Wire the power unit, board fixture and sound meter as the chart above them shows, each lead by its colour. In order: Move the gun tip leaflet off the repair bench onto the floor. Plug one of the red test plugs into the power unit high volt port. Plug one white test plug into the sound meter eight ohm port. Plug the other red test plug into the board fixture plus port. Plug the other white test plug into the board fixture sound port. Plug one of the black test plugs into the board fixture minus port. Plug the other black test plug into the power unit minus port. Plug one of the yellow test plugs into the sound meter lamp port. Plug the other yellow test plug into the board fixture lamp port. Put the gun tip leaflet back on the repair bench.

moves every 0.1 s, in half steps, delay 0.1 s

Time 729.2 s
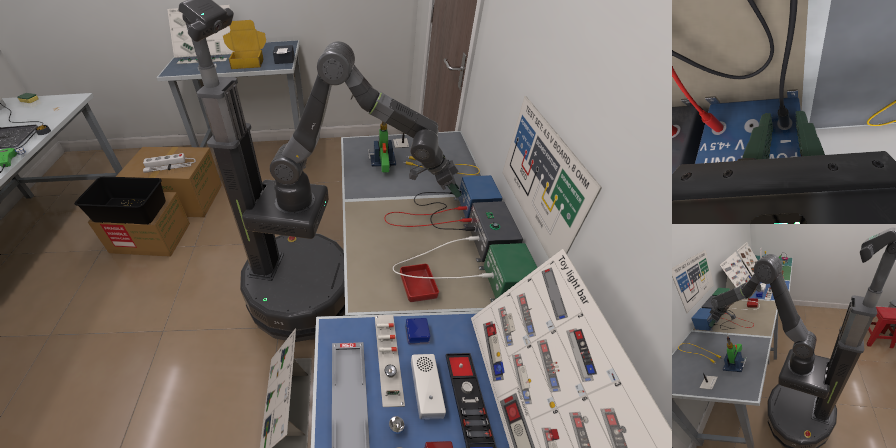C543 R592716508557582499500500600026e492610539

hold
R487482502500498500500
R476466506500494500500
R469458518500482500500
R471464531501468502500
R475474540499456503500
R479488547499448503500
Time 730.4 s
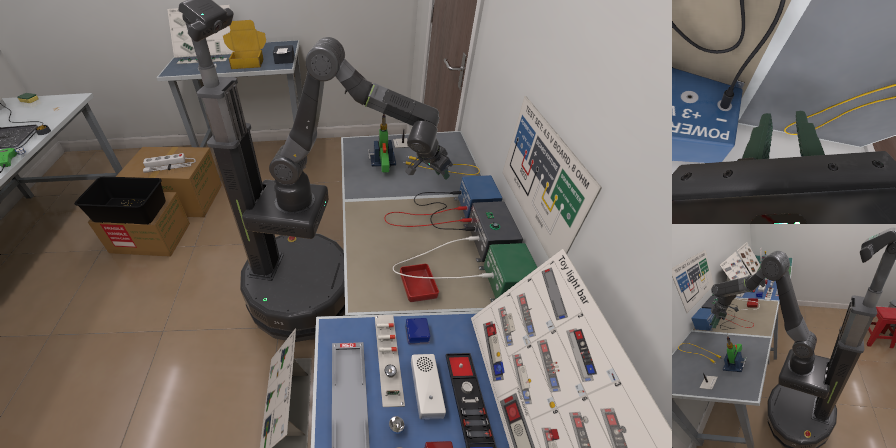C543 R581707526542584534436501577026e486607539

R481504550499442503500
R480502548496442502500
R479502547496442502500
R478502545498442501500
R479502547498444501500
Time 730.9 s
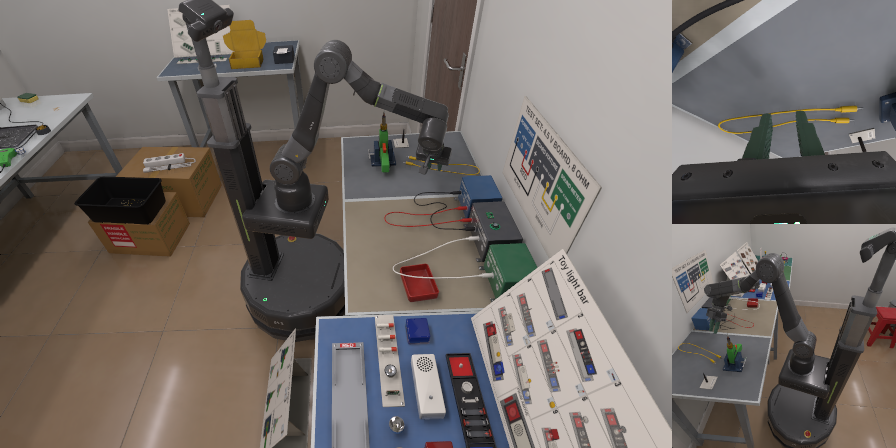C543 R576708538519586547407500537026e491609540

R478502545498444501500
R480502544496442502500
R481502541496442500500
R479504542497444499500
R479502542497444499500
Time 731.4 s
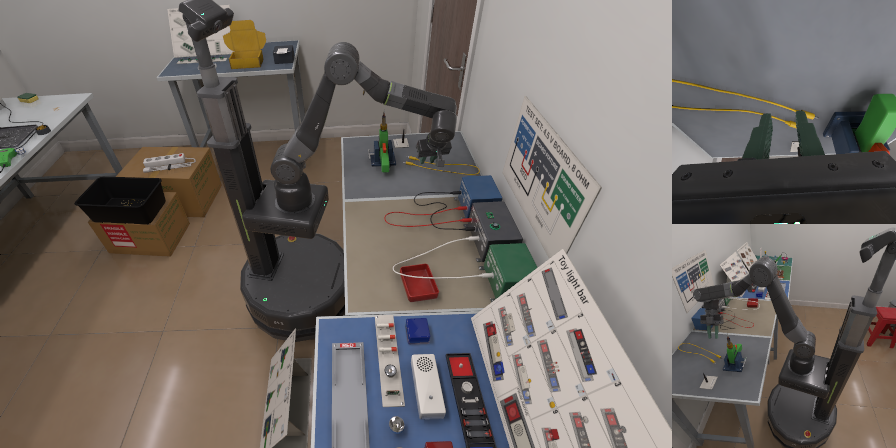C543 R571709551490588547402500479026e498613545

R480502540497442499500
R482502539497442499500
R482502539497444499500
R482502536499448498500
R484502531499452498500
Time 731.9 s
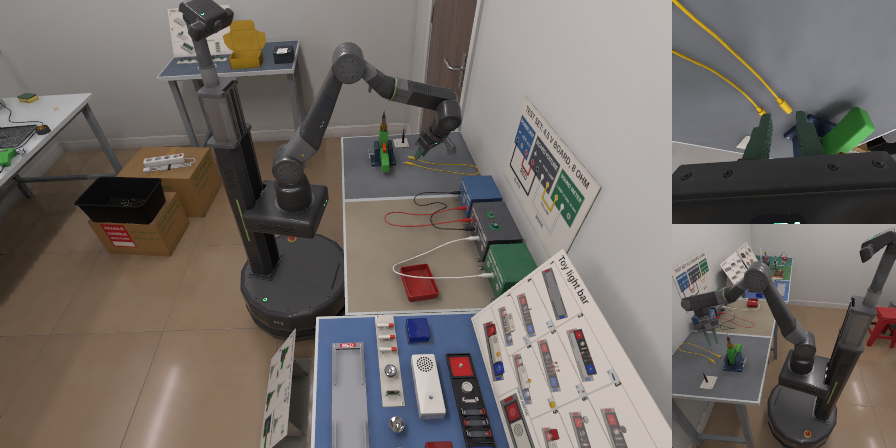C543 R566710561468589534427500432026e502615554

R486502525499460498500
R489500522499468498500
R492500515499478498500
R496500509499486498500
hold
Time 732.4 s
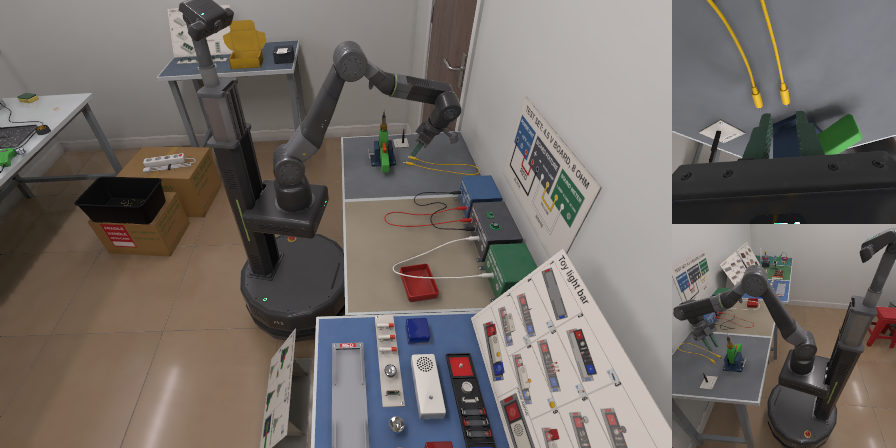C543 R563711567461590522450500413026e503616558

R496498502500498500500
R497498499
hold
R497502499
R493514499
